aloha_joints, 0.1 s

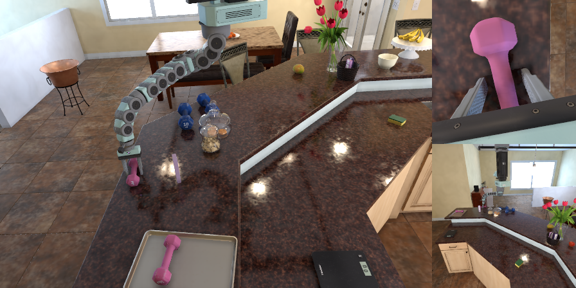R joints 20 26 -25 -2 0 -23 -49, 705 263 20, 3 20 -98, 98 -19 -1, 62. Torso joints 538. Base. Camera 636 1524 1008, -24 -78 -58, -94 34 -6
[0.341, 0.457, -0.438, -0.027, 0.007, -0.403, -0.863, 0.56, 0.538, 0.000, 0.000, 0.000]

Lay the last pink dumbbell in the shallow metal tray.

[0.341, 0.456, -0.437, -0.029, 0.003, -0.396, -0.863, 0.56, 0.538, 0.000, 0.000, 0.000]
